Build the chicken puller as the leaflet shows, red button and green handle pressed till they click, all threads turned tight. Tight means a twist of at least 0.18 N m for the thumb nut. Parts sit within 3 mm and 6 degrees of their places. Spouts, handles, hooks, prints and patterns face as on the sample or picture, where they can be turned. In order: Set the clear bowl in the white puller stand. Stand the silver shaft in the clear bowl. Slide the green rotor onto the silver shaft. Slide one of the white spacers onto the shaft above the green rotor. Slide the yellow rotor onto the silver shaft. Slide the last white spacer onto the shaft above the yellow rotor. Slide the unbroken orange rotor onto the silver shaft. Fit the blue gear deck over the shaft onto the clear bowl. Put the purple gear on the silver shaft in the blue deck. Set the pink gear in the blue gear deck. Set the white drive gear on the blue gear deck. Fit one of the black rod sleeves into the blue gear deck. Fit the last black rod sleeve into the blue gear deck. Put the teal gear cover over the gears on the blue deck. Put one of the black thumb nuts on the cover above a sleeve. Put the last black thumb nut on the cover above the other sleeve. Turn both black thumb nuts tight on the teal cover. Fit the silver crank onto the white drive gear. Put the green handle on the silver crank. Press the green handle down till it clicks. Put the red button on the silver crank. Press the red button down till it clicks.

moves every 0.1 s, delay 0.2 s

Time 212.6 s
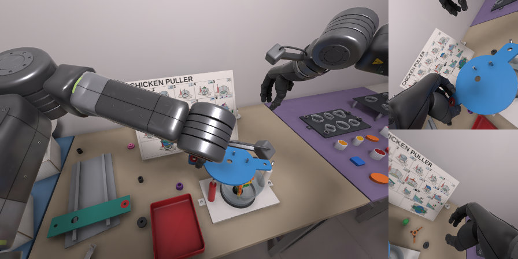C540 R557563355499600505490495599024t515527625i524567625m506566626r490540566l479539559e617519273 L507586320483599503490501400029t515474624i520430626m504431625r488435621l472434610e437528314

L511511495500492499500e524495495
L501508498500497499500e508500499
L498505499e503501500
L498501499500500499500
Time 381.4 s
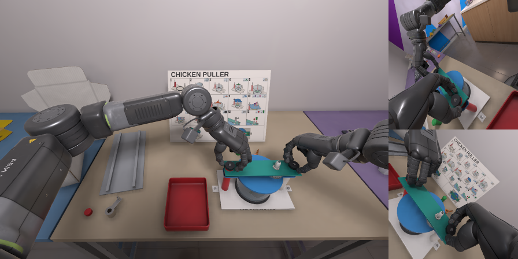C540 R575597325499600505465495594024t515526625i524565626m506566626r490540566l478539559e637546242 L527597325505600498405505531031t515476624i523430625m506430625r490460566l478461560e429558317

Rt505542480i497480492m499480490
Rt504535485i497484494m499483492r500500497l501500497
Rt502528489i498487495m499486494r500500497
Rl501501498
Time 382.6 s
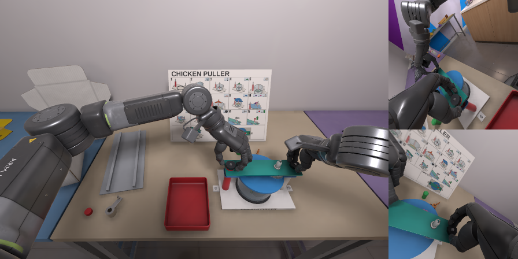C540 R575597325501600505524494597019t507530623i524561624m506567625r490541558l479540552e635541252 L528597325505600498405505531031t515476624i523430625m506430625r490460566l478461560e429558317

Rt517532486m498481491r499501499l500501499
R502498499499504500500t517530488i497489496m498482492
R502498499499512500500t517529488i497489496r500502499
R502498499500520500500
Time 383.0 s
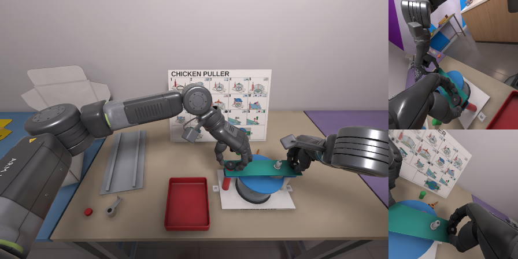C540 R575597325502600506526494596019t508530623i524561624m506566625r490542556l478541551e634540255 L528597325505600498405505531031t515476624i523430625m506430625r490460566l478461560e429558317

R501498499500523500500t516528489m499483493r500501500
R502498499500520500500t517528489i497489496
R502498499500512500500t518527489
Rt512517495i498493498m500490496
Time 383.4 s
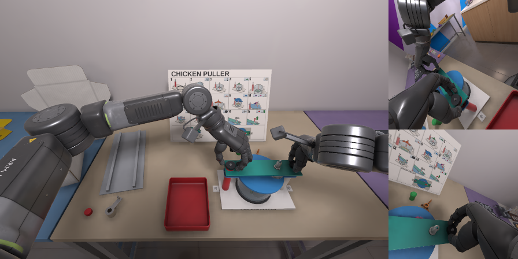C540 R575597325503600505549494587019t509530623i524561625m506567625r490543556l478542550e631538261 L528597325505600498405505531031t515476624i523430625m506430625r490460566l478461560e429558316

Rt502503500i500499500m500498500
R502498498499502500500t500499500i500501500m500501500
Rt500499500i500502500m499502500
Rt501499500i499503500
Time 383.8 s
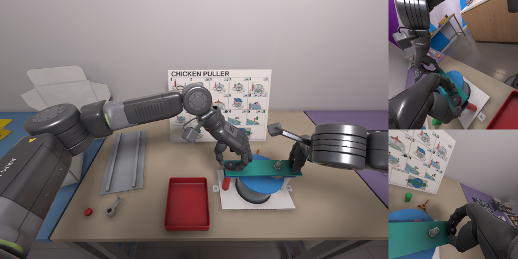C540 R575597325503600505554494584021t508528624i525561625m507567626r490543556l478542550e629537264 L528597324505600498405505531031t515476624i523430625m506430625r490460566l478461560e429558316

Rt501498500i499503500m500502500
Rt503494500i499507500m500504500r500499502l500499502
Rt505496500i499507500r500497504l500499503
Rt505498501m500501500r500498507l501498506
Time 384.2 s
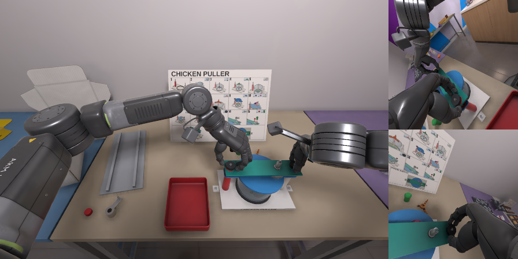C540 R576597325503600505555494583026t508526623i525565625m506570626r490543556l478542551e629537264 L528597324505600498405505531031t515476624i523430625m506430625r490460566l478461560e429558317

Rt504500501i499502501m500498500r500500504l500500504
Rr500500503l500500502
Ri500499500r500500502l500500502
hold
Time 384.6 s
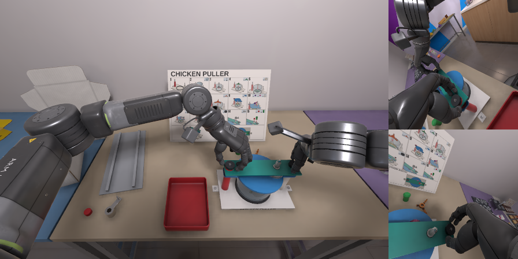C540 R576597325503600504555495583033t514523624i524571625m506571626r490541562l478540556e629537264 L528597325505600498405505531031t515476624i523430625m506430625r490460566l478461560e429558317

Rr500500502
Rr500500502l501500502
R499495499 L499495499
R498487499r500499501 L499488499
R492477498500498500500t501498500i500503500m500503500l500499501 L493481499501498500500
R478471496500494500500 L478481499500495500500
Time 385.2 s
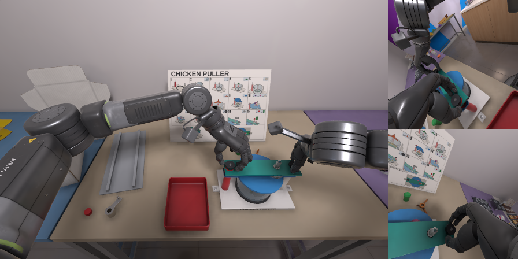C540 R575596325503600504555495583032t514523624i524570625m506570626r490541565l479540559e629537264 L528596325505600498405505531031t515476624i523430625m506430625r490460566l478461560e429557317

R461472493500489499500 L460486500500491500500
R445481491500486499500t500499500e477478528 L445495500500487500500e446495480
R437492490500483500500e470480535 L437503500500484499500e438497474
R435501490500481500500e467485536 L436508500500482499500
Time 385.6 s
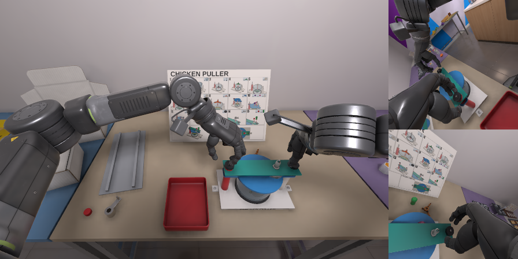C540 R567586324503600505548495587036t515521624i524573625m506573626r490540566l478539560e625531268 L519590325505600499403505524031t515476624i523430625m506430625r490460566l478461560e420554315

R436506489500479500500 L438511500500480500500
R437509489500477500500 L439512500500478501500
R438511489500476501500 L439513499499478501500
R438512489500475501500 L438514499499477500500
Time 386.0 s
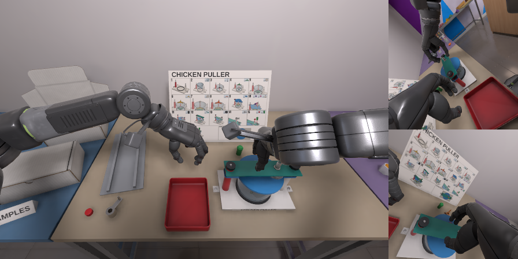C540 R541586320502600505523494597037t515521624i524573625m506573626r490540566l478539560e612525283 L494593325506600501400506498031t515476624i523430625m506430625r490460566l478461560e395555300

R438513489500475501500e459503527 L439514500500476500500
R438514490500474501500 L440514500500476501500
R438516490500474500500 L439515500500477501500
R440516490500474501500 L440516500500478500500
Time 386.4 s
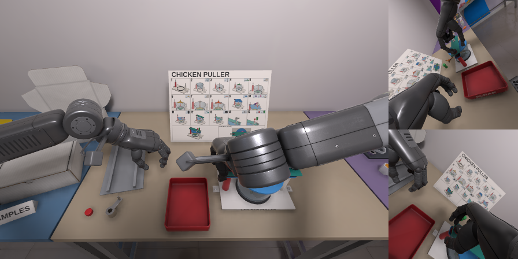C540 R515592315500600505487495599037t515521624i524573625m506573626r490540566l478539560e595526296 L468599325505600502407506465031t515476624i523430625m506430625r490460566l478461560e376556278

R440517490500474501500 L441516500500479500500
R441518491500475501500 L441516500500480501500
R441519492500476501500 L442516501500482501500
R441520492500477501500 L444517501500484500500
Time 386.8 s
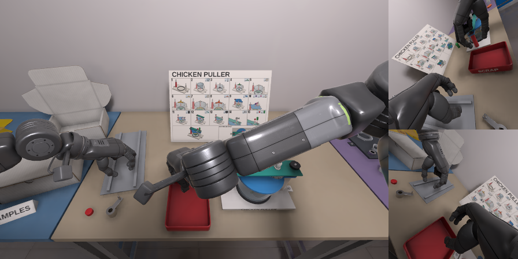C540 R488599311498600504451495587037t515521624i524573625m506573626r490540566l478539560e577531305 L442606326505600503423506436031t515476624i523430625m506430625r490460566l478461560e367554254

R441520492500479501500e455531507 L451515500500488500500
R442521492501481501500e458552505 L465510500500492501500
R442523492501482501500e459566501 L479506500500495501500e499500490
R447524494500485501500e461563494 L492502501
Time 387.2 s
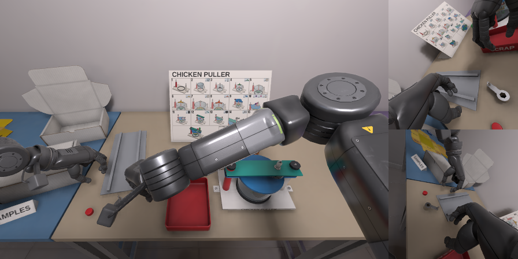C540 R460608307497600503423496563037t515521624i524573625m506573626r490540566l478539560e554546310 L417614326504600504441506419031t515476624i523430625m506430625r490460566l478461560e365550238

R457524495500489501500e465557489
R474518498501494501500e478542489
R490514500501497500500e490531491
R499508501e497521494
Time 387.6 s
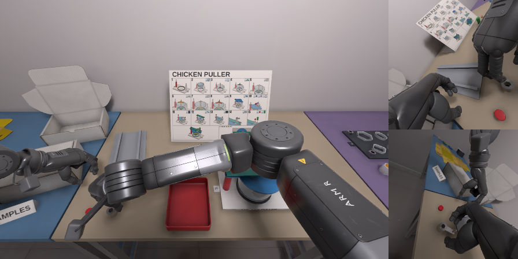C540 R440617303496600502412495548037t515521624i524573625m506573626r490540566l478539560e542565307 L413615326503600504443505418031t515476624i523430625m506430625r490460566l478461560e366550236

R501504501e499513496
R502502501
hold
hold
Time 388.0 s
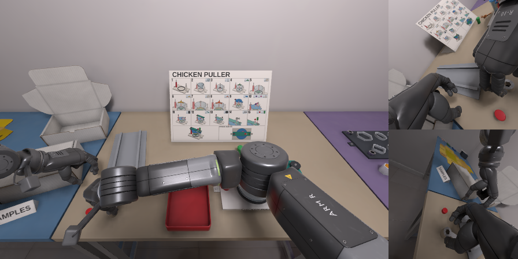C540 R437621303496600503411495545037t515521624i524573625m506573626r490540566l478539560e540575305 L413615326503600504443505418031t515476624i523430625m506430625r490460566l478461560e365550237

hold
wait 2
R502499500 L503499500
R503499500 L504499500
hold
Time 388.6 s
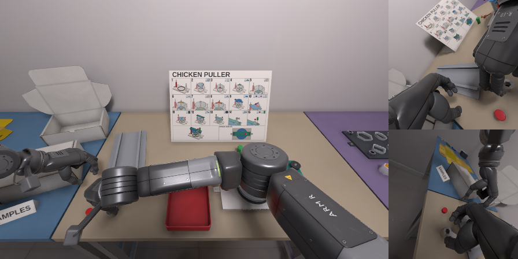C540 R437622303496600503411495545037t515521624i524573625m506573626r490540566l478539560e540575305 L413616326503600504443505418031t515476624i523430625m506430625r490460566l478461560e365550237

hold
hold
R502508501
R502515501500501501500e500517495
R502516501e500522493
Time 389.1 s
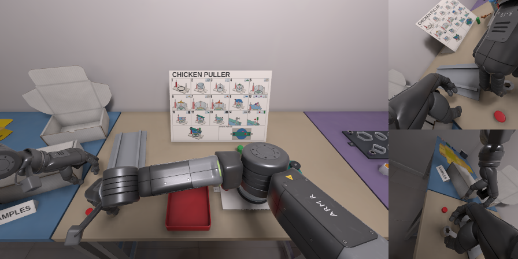C540 R438622303496600503411495545037t515521624i524573625m506573626r490540566l478539560e540575305 L413616326503600504443505418031t515476624i523430625m506430625r490460566l478461560e365551237

R502512500e499517493
R501507500500500500500e498510495
R501504500
R501502499
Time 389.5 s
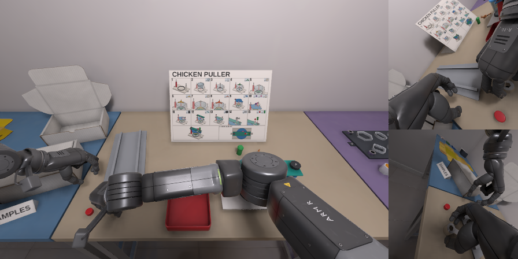C540 R438628304495600503411495546037t515521624i524573625m506573626r490540566l478539560e541582303 L413615326503600504443505418031t515476624i523430625m506430625r490460566l478461560e365551237

hold
hold
Rt500503500i500498500m500497500
Rt500509500i500492500m500491500
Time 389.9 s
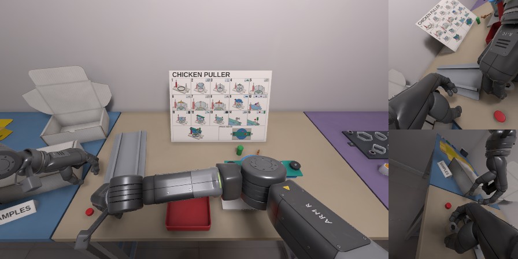C540 R438629304495600503411495546037t515521624i524573625m506573626r490540566l478539560e541583302 L413616326503600504443505418031t515476624i523430625m506430625r490460566l478461560e365551237

Rt500505500i500489500m500492500
Rt500505500i500495500m500494500
Rt500504500i500496500m500496500
Rt500508498i499498499m500496498l500500499
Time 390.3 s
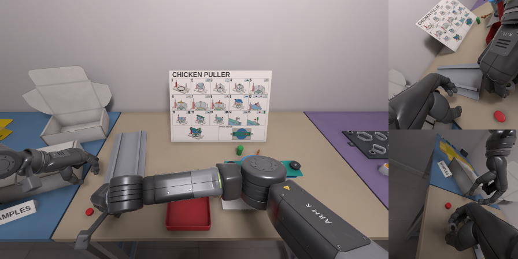C540 R438629304495600503411495546023t515527625i524565625m506565626r490540566l478539560e541583302 L413616326503600504443505418031t515476624i523430625m506430625r490460566l478461560e365551237

Rt501515496i499494498m500493497r500500497l501500497
Rt502521493i498491497m500491495
Rr500500497l501501497
Rt502520493i498489497m500489496r500500497l501501497
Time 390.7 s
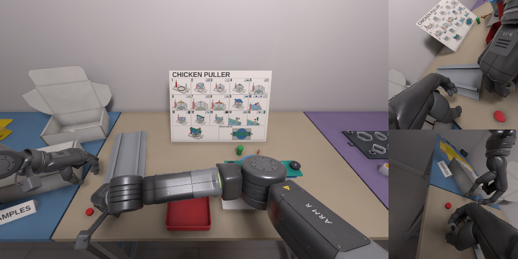C540 R438629304495600503411495546020t515530624i524564625m506564625r490540564l479539558e541583302 L413616326503600504443505418031t515476624i523430625m506430625r490460566l478461560e365551237

R501499500
Rr500500497l500500498
Rr500500497l500500498
R501498500
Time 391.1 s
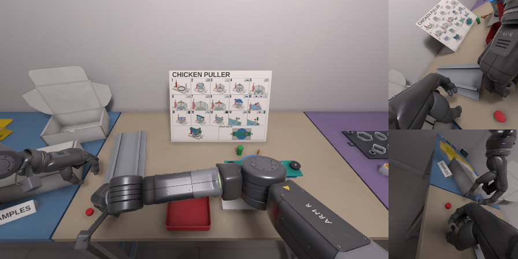C540 R438629304495600503411495546019t515530624i524564625m506563625r490540561l479540555e541583302 L413616326503600504443505418031t515476624i523430625m506430625r490460566l478461560e365551237

R501490500500501500500r500501498l500501498
R504479500500502500500
R516465502500504500500
R531458505500508500500r500501499l500501499
